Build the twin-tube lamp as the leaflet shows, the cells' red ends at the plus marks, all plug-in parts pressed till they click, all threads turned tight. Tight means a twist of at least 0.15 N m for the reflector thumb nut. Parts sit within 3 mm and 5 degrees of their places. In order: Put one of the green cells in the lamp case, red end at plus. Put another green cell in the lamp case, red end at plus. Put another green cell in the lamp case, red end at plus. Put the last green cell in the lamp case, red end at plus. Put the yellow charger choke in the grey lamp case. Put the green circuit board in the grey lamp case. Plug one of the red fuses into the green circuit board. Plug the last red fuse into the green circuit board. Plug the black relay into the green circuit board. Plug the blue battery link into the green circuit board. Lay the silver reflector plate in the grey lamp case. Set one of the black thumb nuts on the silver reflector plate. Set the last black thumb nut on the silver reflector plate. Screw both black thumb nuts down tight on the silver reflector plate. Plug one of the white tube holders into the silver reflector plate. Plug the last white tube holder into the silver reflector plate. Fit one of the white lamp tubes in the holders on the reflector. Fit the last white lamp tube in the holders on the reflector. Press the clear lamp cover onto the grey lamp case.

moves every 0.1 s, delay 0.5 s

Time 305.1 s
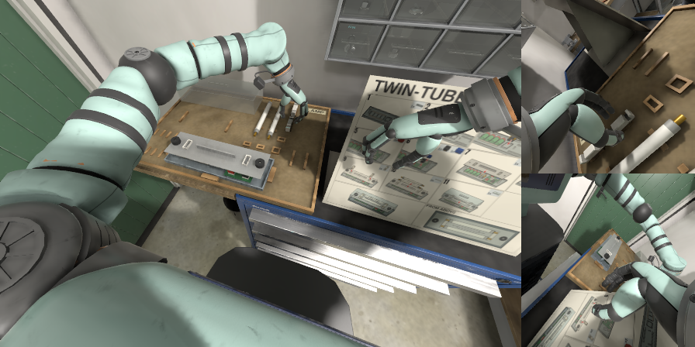C557 R557561295500600500408500540032t512517604i520562605m505562605e626511232 L524590362488599504406488531031t513483604i520439605m505439605e450538326 E518552

L500511498t500495500i500504500m500504500
L499507499t500497499i500501500m500501500
L499502499t501489497i499505499m500505499
Lt500498500i500501500m500501500
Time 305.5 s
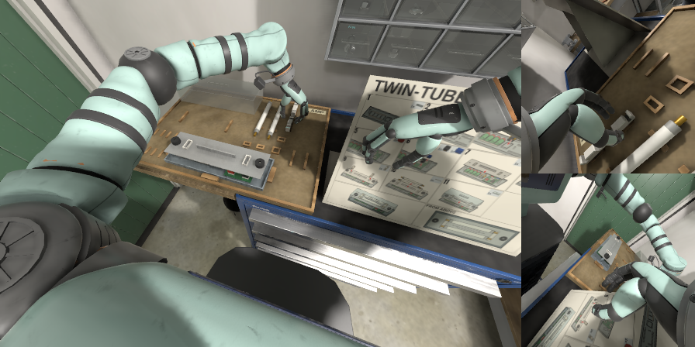C557 R557561295500600500408500540032t512517604i520562605m505562605e626511232 L525591361488599504406488531030t513482604i520440605m505440605e450539326 E518552

Lt501492498i500504499m500504499
L499499499t499505502i500499501m500499501
hold
Lt499506502m500498501
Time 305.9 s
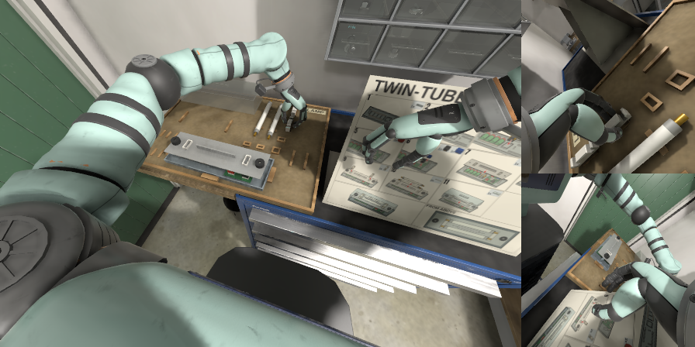C557 R557561295500600500408500540032t512517604i520562605m505562605e626511232 L525595361488599503406488531019t513475604i520444605m505444605e451541326 E518552

Lt500496500i500505500m500505500
Lt500494500
Lt500493500i500506500m500505500
Lt500499500i500506500
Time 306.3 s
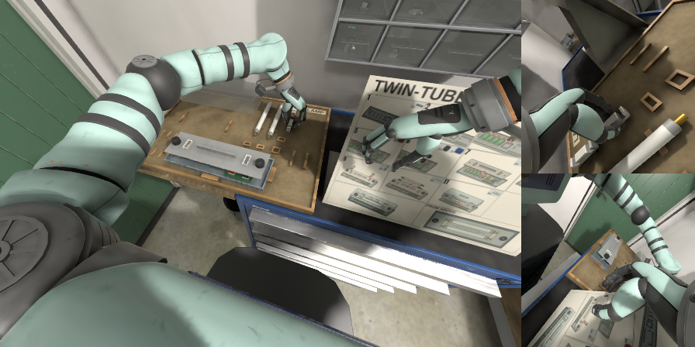C557 R557561295500600500408500540032t512517604i520562605m505562605e626511232 L525595361488599503406488531017t513475604i520445605m505445605e451541326 E518552

Lt500495498i500502499m500502499
Lt501488496i499504498m500505498
Lt502482493i499506497m500507496
Lt502483494i499508497
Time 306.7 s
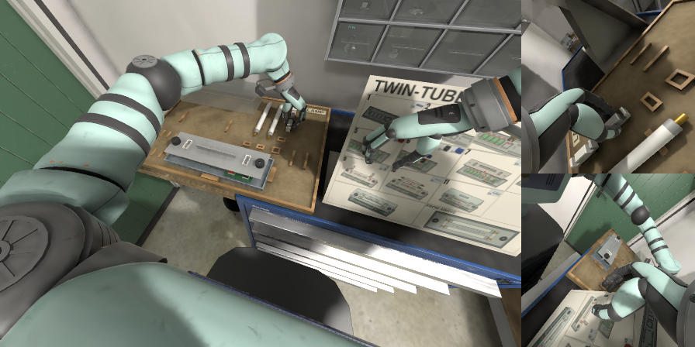C557 R557561295500600500408500540032t512517604i520562605m505562605e626511232 L525595361488599503406488531012t513473605i520449606m505449606e451541326 E518552

Lm499508496
Li498509497
hold
hold
